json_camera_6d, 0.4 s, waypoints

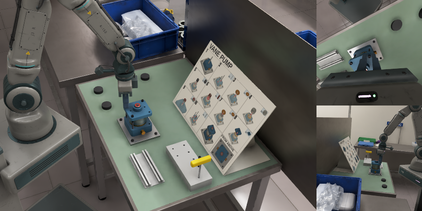R -119 -10 1442, -1 76 65, -9 -65 76, 15. Base. Camera 1047, 1 -76 -65
{"arm": {"position": [-0.119, -0.010, 1.442], "rotation": [-0.996, 0.049, -0.075, -0.089, -0.648, 0.756], "gripper": 0.015}, "base": [0.000, 0.000, 0.000]}

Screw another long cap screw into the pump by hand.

{"arm": {"position": [-0.119, -0.010, 1.442], "rotation": [-0.937, -0.235, 0.258, 0.349, -0.606, 0.715], "gripper": 0.007}, "base": [0.000, 0.000, 0.000]}
